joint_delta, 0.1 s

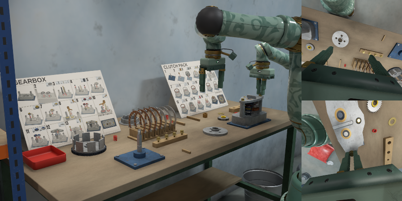R joints 55 32 -60 119 118 -142 -138, 380 -128 142, -1 0 -100, 100 -4 0, 12. L joints 115 63 -114 127 121 -95 90, 378 274 219, 1 0 -100, 0 100 0, 110. Torso joints 357. Base. Camera -457 1378 466, 72 -66 -22, -67 -74 0

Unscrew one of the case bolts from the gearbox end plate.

R498499504500497500492488 L499500500499500500499500 B500500500
